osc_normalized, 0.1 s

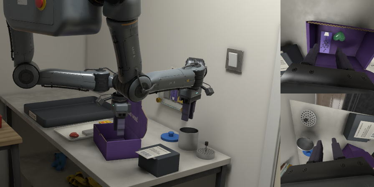R 507 -204 183, 0 7 -100, -100 -9 0, 28. L 340 19 105, 1 0 -100, 54 84 1, 52. Base. Camera -784 -1025 654, 74 62 -25, 65 -76 5

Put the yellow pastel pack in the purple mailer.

[0.000, 0.000, 0.000, 0.000, 0.000, 0.000, 0.39, -0.003, 0.100, 0.030, 0.009, 0.008, -0.108, -0.44, 0.000, 0.000, 0.000]
